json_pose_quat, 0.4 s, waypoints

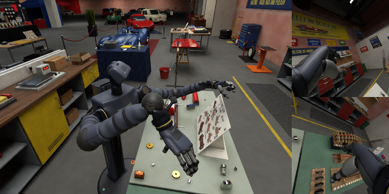R 647 -225 418, 0 0 -100, 100 0 0, 96, tips 15 -12 123, 21 106 124, 4 106 125, -13 107 122, -28 104 102. L 634 418 399, 75 -56 -36, -44 0 -90, 24, tips 15 -20 124, 15 -74 125, 6 -43 74, -10 -41 66, -21 -39 59. Base. Camera 821 -589 892, -57 65 -49, 76 65 -3
{"right": {"position": [0.647, -0.225, 0.418], "rotation": [0.000, 0.707, 0.707, 0.000], "gripper": 0.096, "thumb": [0.015, -0.012, 0.123], "index": [0.021, 0.106, 0.124], "middle": [0.004, 0.106, 0.125], "ring": [-0.013, 0.107, 0.122], "little": [-0.028, 0.104, 0.102]}, "left": {"position": [0.634, 0.418, 0.399], "rotation": [0.182, -0.465, 0.682, -0.535], "gripper": 0.024, "thumb": [0.015, -0.020, 0.124], "index": [0.015, -0.074, 0.125], "middle": [0.006, -0.043, 0.074], "ring": [-0.010, -0.041, 0.066], "little": [-0.021, -0.039, 0.059]}, "base": [0.000, 0.000, 0.000]}

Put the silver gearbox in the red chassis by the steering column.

{"left": {"position": [0.678, 0.286, 0.369], "rotation": [0.293, -0.388, 0.793, -0.368], "little": [-0.021, -0.039, 0.060]}, "base": [0.000, 0.000, -0.001]}
